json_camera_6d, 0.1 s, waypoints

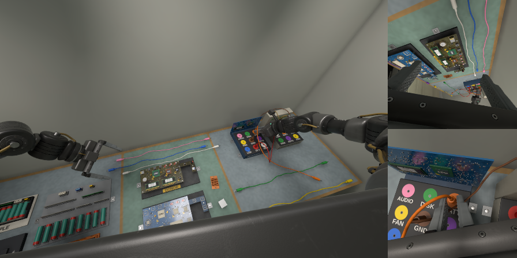R 389 8 868, -37 14 92, 77 -51 39, 18. L -341 142 598, 57 43 70, 21 -90 38, 110. Base. Head -9 53. Camera 766, 0 -60 -80
{"right": {"position": [0.389, 0.008, 0.868], "rotation": [-0.523, -0.849, -0.080, 0.768, -0.510, 0.386], "gripper": 0.018}, "left": {"position": [-0.341, 0.142, 0.598], "rotation": [-0.796, 0.066, 0.602, 0.211, -0.901, 0.378], "gripper": 0.110}, "base": [0.000, 0.000, 0.000], "head": [-0.148, 0.921]}

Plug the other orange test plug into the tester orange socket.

{"right": {"position": [0.393, 0.007, 0.856], "rotation": [-0.529, -0.845, -0.079, 0.764, -0.515, 0.388], "gripper": 0.018}, "left": {"position": [-0.341, 0.141, 0.598], "rotation": [-0.798, 0.070, 0.599, 0.206, -0.901, 0.380], "gripper": 0.110}, "base": [0.001, 0.000, 0.000], "head": [-0.143, 0.922]}
